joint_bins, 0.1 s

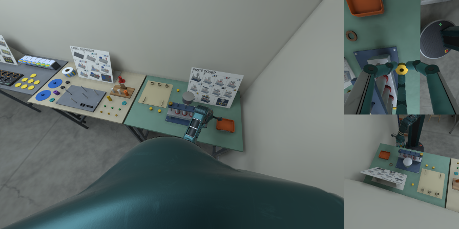R joints 34 12 97 -16 -71 -156, 420 -263 150, 1 -1 -100, -53 84 -1, 23, tips 0 -19 152, 17 10 151, -18 10 152. Torso joints 833. Base. Camera 95 -8 902, 49 -6 -87, -12 -99 0

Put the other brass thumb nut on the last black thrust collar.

127 136 132 133 118 118 14 128 128 128 128 128 128 128 128 128 128 128 128 128
